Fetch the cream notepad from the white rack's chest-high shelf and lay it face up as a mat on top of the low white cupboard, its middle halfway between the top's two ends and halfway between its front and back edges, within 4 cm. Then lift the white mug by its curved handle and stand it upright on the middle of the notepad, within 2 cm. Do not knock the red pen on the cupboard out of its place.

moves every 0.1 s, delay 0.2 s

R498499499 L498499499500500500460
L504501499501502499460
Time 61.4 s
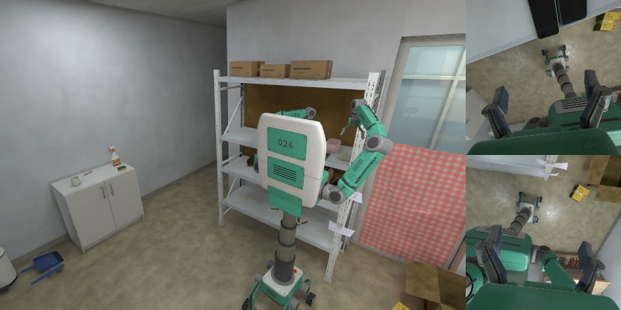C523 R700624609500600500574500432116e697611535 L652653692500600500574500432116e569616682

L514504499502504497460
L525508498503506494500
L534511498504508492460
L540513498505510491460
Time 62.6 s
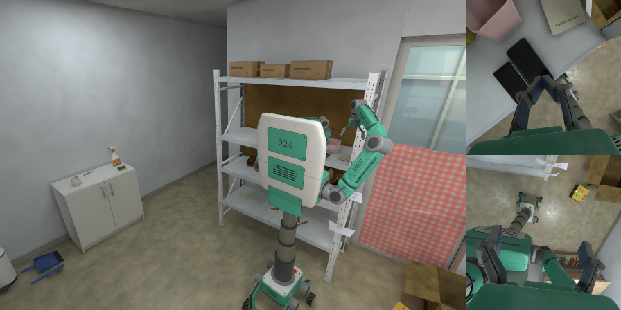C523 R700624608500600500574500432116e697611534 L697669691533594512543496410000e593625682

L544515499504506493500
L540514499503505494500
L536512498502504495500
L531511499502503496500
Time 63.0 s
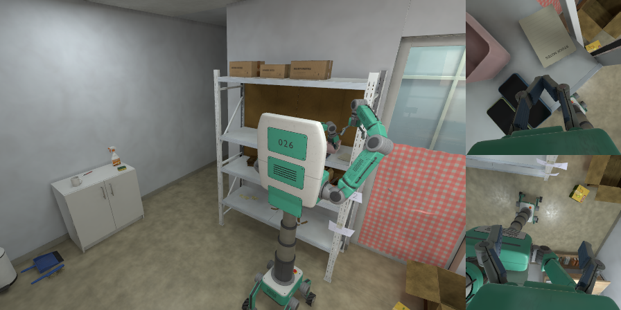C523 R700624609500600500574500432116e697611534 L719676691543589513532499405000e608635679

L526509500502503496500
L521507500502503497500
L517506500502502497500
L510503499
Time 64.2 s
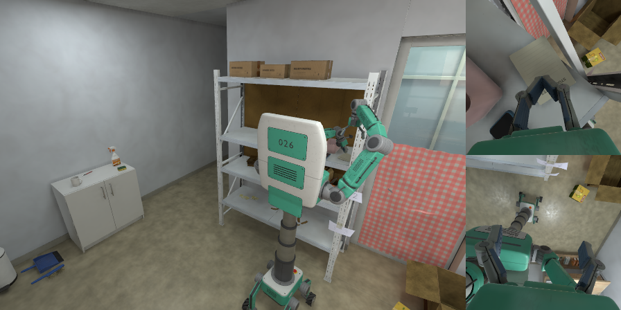C523 R700624609500600500574500432116e697611535 L737683691550586514526500403000e627653670

L505519501
L502518501
L498514500
L494509499
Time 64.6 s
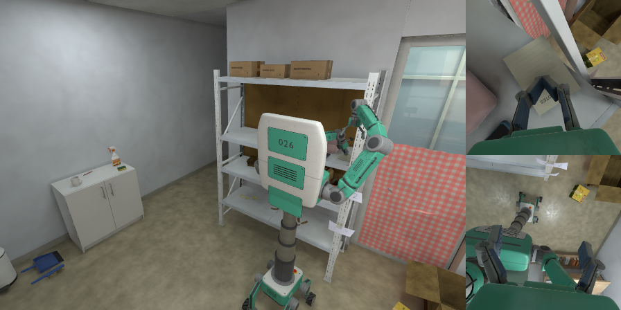C523 R700624608500600500574500432116e697611535 L741690691549586513525500403000e631659668

L489503497
L483501495e485485516
L479501493
L478501493
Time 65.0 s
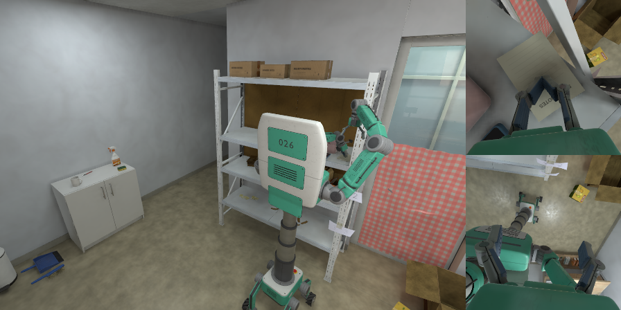C523 R700624608500600500574500432116e697611535 L739694691550586513525500403000e628656672

L479501494
L482501494
L485501495
L488499496
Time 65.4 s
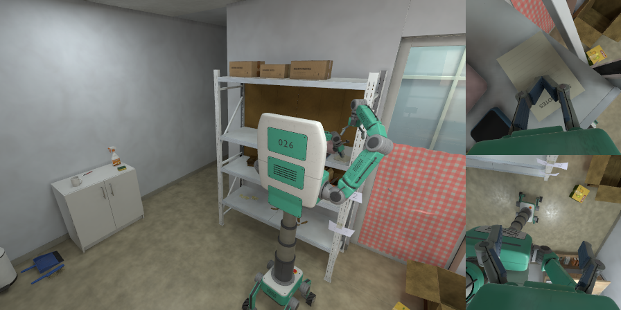C523 R700624609500600500574500432116e697611535 L731694688550585513525500403000e619646678

L492494498
L496489499500499500540
L497488498499494501540
L496490497499489502540
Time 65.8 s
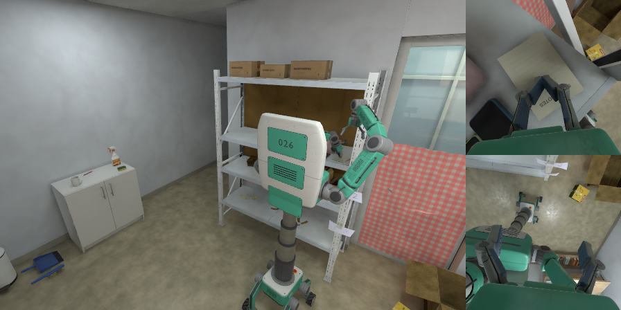C523 R700624609500600500574500432116e697611535 L727692687550586513525500403000e615642679

L496492497499487502540
L497493497499487502540
L496494498499487502540
L496494498499489501540
